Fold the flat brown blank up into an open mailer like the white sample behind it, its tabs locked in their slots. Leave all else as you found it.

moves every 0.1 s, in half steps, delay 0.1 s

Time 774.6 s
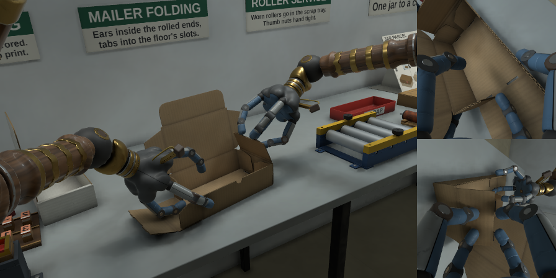C523 R520593467431551448429439535044t500468678i532501679m501532679r469499678e642526435 L476612435559566546561500421144t500580679i561500679m500416678r462500676e431534303

R538526535489500515500t500518491i473500485m500474485r525500486e464508504 Li501500500m501503500
R530548528491500514500t500516491i477500486m500476486r523500486e447510509
R517564513t500508496i488500494m500488494r512500494e443510510 Li501500500r491500502
R505558504t500502501i495501499m500494499r505501499e451506508 Lt500499500
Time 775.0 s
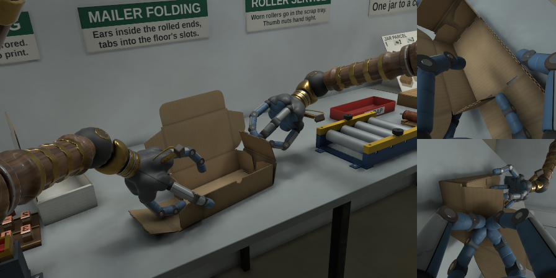C523 R526599472426538444436435540005t500486670i510499668m500510668r490499668e635529435 L476612435559566546561500421144t500580679i562500679m499416679r462500676e431534303

R502532499t500500501i497501500m500497500r503501500
Rt500487507i515501509m500515509r485501509
Rt500488507i516501509m500516509r484501509
Ri514501507m500515507
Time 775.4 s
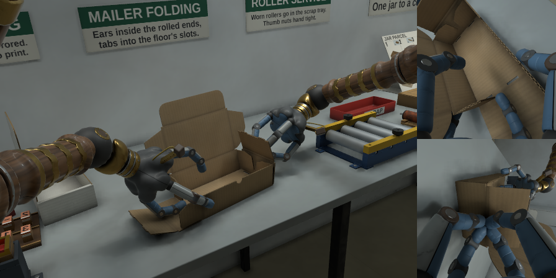C523 R526607473426537444437434541011t500482674i513499672m500513672r487499672e629530436 L476612435559566546561500421144t500580679i562500679m499416679r462500676e431534303

Rt500498501i509501503m500510503
Ri506501502m500507502
Ri503500501
Lt500495500i495500499m502510500r496500501
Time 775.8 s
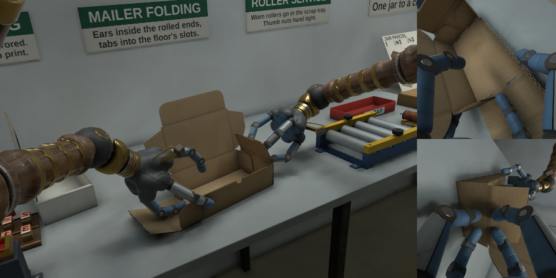C523 R526607473426537444436434541035t500474679i528500679m500528679r474500679e630530436 L476612435559566546561500421145t500580679i562500679m499416679r462500676e431534303

Lt500488500i485500497m502520500r505500498
Lt500481499i476500494m502530498r513499494
Lt500483499r513499495
Ri500500501m499502501 Lt500489500i496500500m500517500r505498499
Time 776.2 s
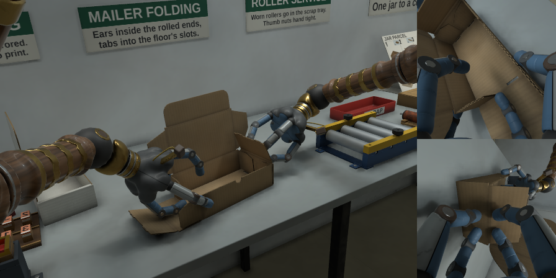C523 R526607473426537444436435541035t500474679i528500679m500528679r474500679e630530436 L476613435560566546561500421134t500576679i548500676m501422679r465501675e431534303

Ri499500500m500501502 Lt500495500i509500503m498507500r493498503
Lt500498500i513500504m498503501r487498505
Lt500500501i512500502m499501500r487498504
Lt500501501i509500502m499499501
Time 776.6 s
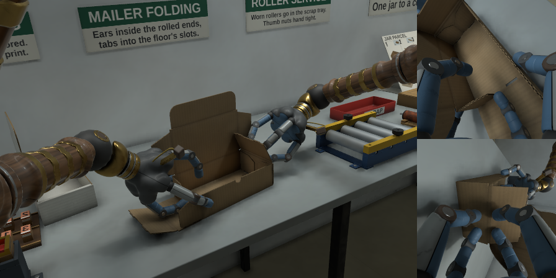C523 R527607473426537445437434541035t500474679i528500680m500528680r474500679e630530436 L477613435560565547561500421129t500574679i549500676m501425679r466501675e432535303

Rm500501500 Lt500502500i507500501m500498500r490498503
Lt500497500i500500501m500503500r495499503
Rm500500499
Lt500495500i496500500m500508500r497499502
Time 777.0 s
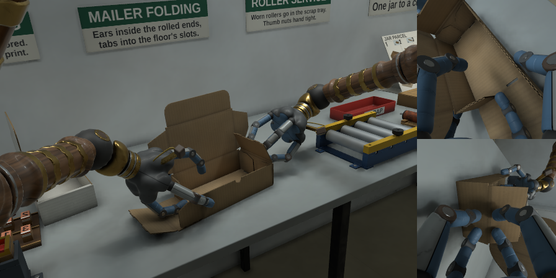C523 R527607473426537445437434541035t500474679i527500679m500528680r474500679e630530436 L477613435560565547561500421136t500575679i557500678m500420679r464501676e432535303

R498500494502500499500 Lt500498500i499500500m500504500r498499500
R497500490502502496500 Lt500501500i502500500m499500500r500500499
R494504485502504496500i499500499m500499500 Lt500502500i504500500m500499500r498500500
R491508484502502496500 Lm500499500
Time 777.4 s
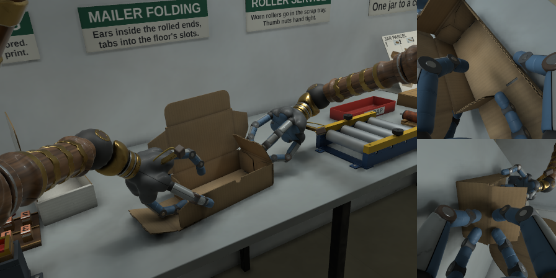C523 R526607473426539445436435541035t500474679i527500679m500528679r474500679e631530435 L477613435560565546561500421136t500575679i555500678m500420679r466501676e432535303

R491510487
Ri499498500m499498500
R494506492m499497500 Lr496499501
Lm501503501
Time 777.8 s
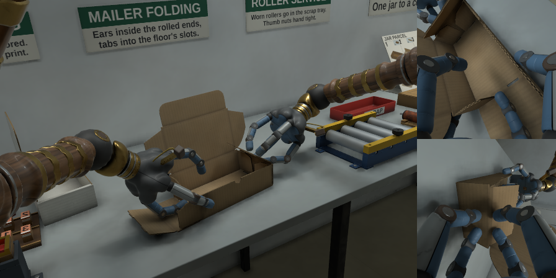C523 R525607471425540447436435541035t500474679i528502679m501529679r474500679e632531434 L477613435560565546561500421141t500577679i558500678m500416678r466502675e432535303

Ri498497500m498497500 Lm501504501r495499501
Rm498496500 Lr494499501
Ri497497500 Lm501505500
Rm498496499 Lr493499502
